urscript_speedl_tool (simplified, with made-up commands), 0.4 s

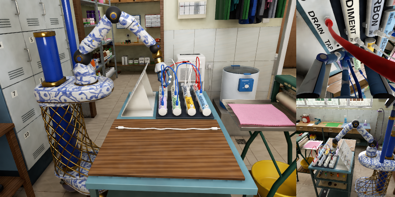R 102 419 1296, 25 94 -25, 61 -35 -71, 9, tips 0 -11 145, 11 6 146, -12 6 145. Base. Camera 1345, -1 37 93, 100 4 0

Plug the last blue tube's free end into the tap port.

speedl(in_tool([0.007, -0.038, 0.007, -0.03, 0.01, 0.00]), a=5)
rq_move(234)
set_thumb([0.000, 0.000, 0.000])
set_index([0.000, 0.000, 0.000])
set_middle([0.000, 0.000, 0.000])
set_base([0.000, 0.000, 0.000])
